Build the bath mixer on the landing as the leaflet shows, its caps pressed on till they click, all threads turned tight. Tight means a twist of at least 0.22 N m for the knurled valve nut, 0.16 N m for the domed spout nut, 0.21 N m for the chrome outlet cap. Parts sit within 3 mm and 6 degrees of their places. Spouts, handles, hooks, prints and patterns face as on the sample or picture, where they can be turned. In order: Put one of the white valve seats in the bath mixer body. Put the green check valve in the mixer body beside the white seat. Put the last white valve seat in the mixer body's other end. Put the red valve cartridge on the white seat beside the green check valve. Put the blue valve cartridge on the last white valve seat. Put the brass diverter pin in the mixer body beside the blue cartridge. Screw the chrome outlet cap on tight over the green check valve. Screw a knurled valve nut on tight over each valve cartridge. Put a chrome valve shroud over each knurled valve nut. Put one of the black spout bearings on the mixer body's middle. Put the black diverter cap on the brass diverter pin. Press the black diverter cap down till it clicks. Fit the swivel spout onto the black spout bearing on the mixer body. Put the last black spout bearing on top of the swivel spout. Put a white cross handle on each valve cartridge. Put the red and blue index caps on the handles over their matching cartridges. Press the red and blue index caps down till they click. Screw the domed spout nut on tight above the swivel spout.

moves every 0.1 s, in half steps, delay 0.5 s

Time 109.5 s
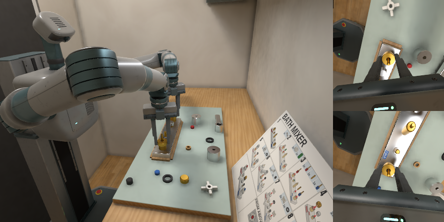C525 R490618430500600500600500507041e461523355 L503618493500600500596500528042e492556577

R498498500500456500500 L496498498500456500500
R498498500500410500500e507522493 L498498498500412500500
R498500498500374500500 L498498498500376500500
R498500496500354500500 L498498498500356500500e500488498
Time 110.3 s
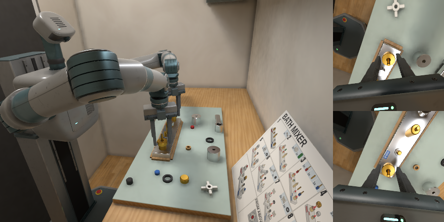C525 R490619431500600500597500524051e461525355 L503619493500600500590500544051e492556577

R498500498500344500500 L498498498500346500500e500486498
R498498498500344500500 L496498498500346500500
R498500498500344500500 L496498498500346500500
R498498498502344500500e505532493 L496498498500346502500
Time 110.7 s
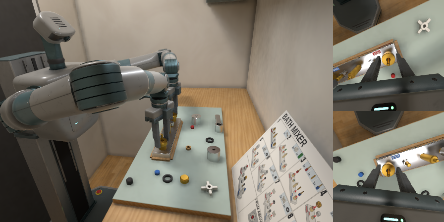C525 R490619430500600500553500585051e462530353 L503619493500600500535500594051e492555577

R498500498502344500500 L498498500500346502500
R498498498500344500500 L498498500500346502500
R496498498500344500500 L498498498502346500500e502490498
R496498498500344500500 L498498498502348500500
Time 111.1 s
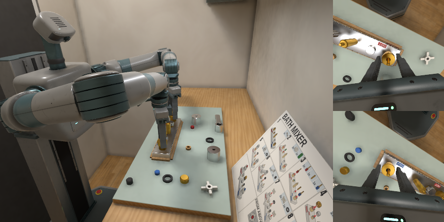C525 R490619430500600499474500597051e463535352 L503619493500600499456501590051e492553577

R498498500500344500500e504524496 L498498498502348500500
R498500498500344500500 L498498498500346500500
R498500500500344500500 L498498498500346500500e500488498
R498498500500344500500 L498498500500346500500
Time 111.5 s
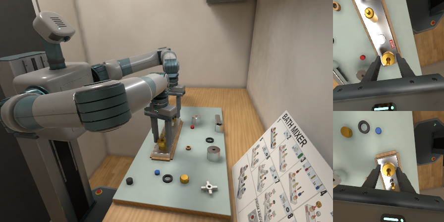C525 R490619430500600500412500547051e464539350 L503619493500600499405500530051e491552577

R498498498500344500500e504522500 L498498500500346500500
R498498498500346500500 L498498498500346500500
R498500498500346500500 L498498498500346500500e500488498
R498500498500352500500 L498498498500354500500
